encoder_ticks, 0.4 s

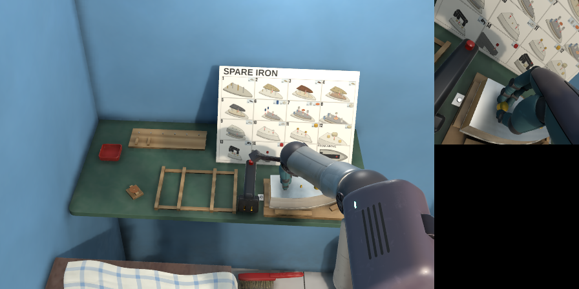R joints -8 7 -32 115 -26 29 47, 453 -205 920, -1 1 -100, 63 -77 -1, 9, tips 15 34 124, 24 58 126, 6 59 125, -10 42 57, -21 41 52. Torso joints 545. Base. Camera -203 623 2014, 56 -48 -67, -66 -75 0
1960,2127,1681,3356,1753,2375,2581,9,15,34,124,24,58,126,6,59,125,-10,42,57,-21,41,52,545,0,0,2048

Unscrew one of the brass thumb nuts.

2298,2110,1929,3365,2230,2310,1806,0,16,46,120,22,50,123,6,51,122,-11,42,56,-22,42,51,545,0,0,2048
